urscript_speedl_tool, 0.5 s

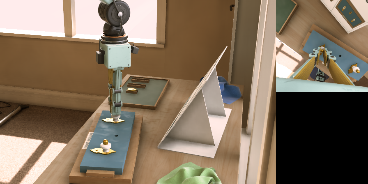R -75 601 1374, 0 100 0, 31 0 -95, 13. Base. Camera 705, 0 37 93, 100 -1 0

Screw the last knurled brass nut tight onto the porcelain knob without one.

speedl(in_tool([0.001, 0.001, 0.000, 0.00, 0.00, 1.51]), a=5)
rq_move(255)
set_base([0.000, 0.000, 0.000])
